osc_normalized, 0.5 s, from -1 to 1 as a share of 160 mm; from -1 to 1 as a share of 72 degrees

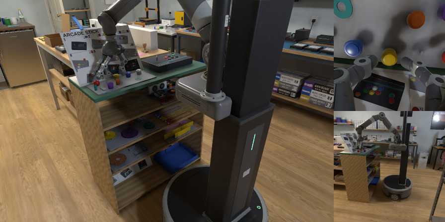R 593 255 932, 0 0 -100, -16 99 0, 42, tips 0 -34 176, 30 125 157, 0 32 178, -30 122 159. Base. Camera -544 697 1335, 72 -50 -49, -58 -82 -2

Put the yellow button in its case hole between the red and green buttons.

[-0.002, 0.004, -0.059, 0.000, 0.000, 0.000, 0.54, 0.000, 0.028, 0.001, 0.000, 0.000, 0.000, 0.000, -0.031, -0.002, 0.000, 0.000, 0.000, 0.000, 0.000, 0.000]
